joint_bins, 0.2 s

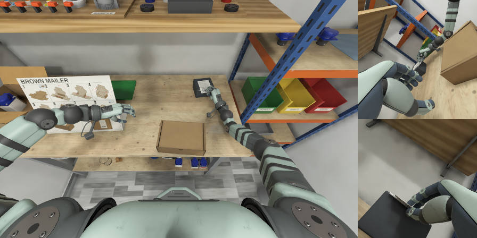R joints 52 28 92 48 -44 -8 -94, 715 -180 975, 81 39 -45, 46 6 88, 2, tips 13 34 105, 20 47 106, 6 50 105, -8 34 56. L joints 65 83 111 115 31 -25 -111, 450 229 1066, 20 -37 -91, -41 81 -42, 39, tips 13 -14 104, 18 -65 106, 3 -65 106, -10 -66 102. Torso joints 823. Base. Head 0 56. Camera 125 1 1544, 56 0 -83, 0 -100 0

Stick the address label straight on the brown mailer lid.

128 128 128 128 128 128 128 0 128 133 125 127 125 127 127 126 127 128 128 125 128 128 128 128 128 128 128 123 128 128 128 128 128 128 128 128 128 128 128 128 128 128 128 128 128 128
